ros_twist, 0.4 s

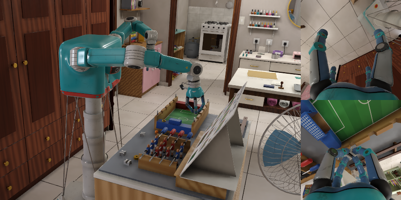R 623 -229 128, 14 4 -99, 99 8 14, 14, tips 0 -14 123, 14 0 123, 0 13 123, -14 0 124. L 271 361 186, -1 0 -100, 0 -100 0, 126, tips 0 73 123, 73 0 123, 0 -73 123, -73 0 123. Base. Camera 649 -1681 675, -16 93 -33, 98 19 4

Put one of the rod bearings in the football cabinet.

right_twist: {linear: {x: 0.011, y: 0.014, z: -0.032}, angular: {x: 0.10, y: 0.01, z: -0.61}}
right_gripper: {position: 0.000}
right_thumb: {thumb_x: 0.000, thumb_y: 0.000, thumb_z: 0.000}
right_index: {index_x: 0.000, index_y: -0.003, index_z: 0.000}
right_middle: {middle_x: 0.000, middle_y: 0.003, middle_z: 0.002}
right_ring: {ring_x: 0.000, ring_y: -0.003, ring_z: -0.003}
left_twist: {linear: {x: 0.000, y: 0.000, z: 0.000}, angular: {x: 0.00, y: 0.00, z: 0.00}}
left_gripper: {position: 0.126}
left_thumb: {thumb_x: 0.000, thumb_y: 0.000, thumb_z: 0.000}
left_index: {index_x: 0.000, index_y: 0.000, index_z: 0.000}
left_middle: {middle_x: 0.000, middle_y: 0.000, middle_z: 0.000}
left_ring: {ring_x: 0.000, ring_y: 0.000, ring_z: 0.000}
cmd_vel: {linear: {x: 0.000, y: 0.000}, angular: {z: 0.000}}
